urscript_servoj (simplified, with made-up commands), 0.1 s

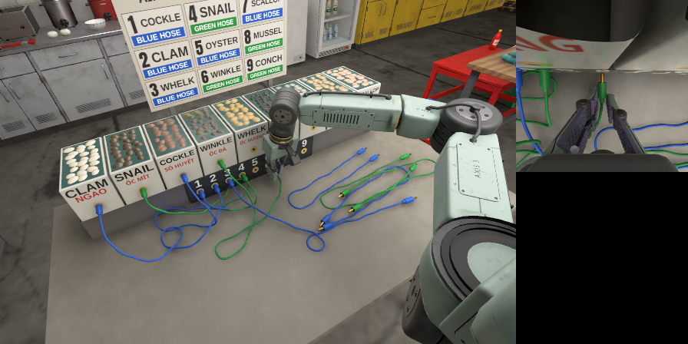R joints 59 97 -88 107 88 -81 48, 760 -48 49, 22 0 -98, 1 -100 0, 14. Torso joints 621. Base. Camera 213 266 608, 68 -31 -67, -47 -88 -6
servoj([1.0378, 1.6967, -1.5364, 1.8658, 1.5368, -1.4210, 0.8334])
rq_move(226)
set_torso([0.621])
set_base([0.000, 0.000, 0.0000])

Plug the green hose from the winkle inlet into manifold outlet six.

servoj([1.0135, 1.6919, -1.5383, 1.8230, 1.5351, -1.4236, 0.8138])
rq_move(254)
set_base([0.000, 0.000, -0.0002])
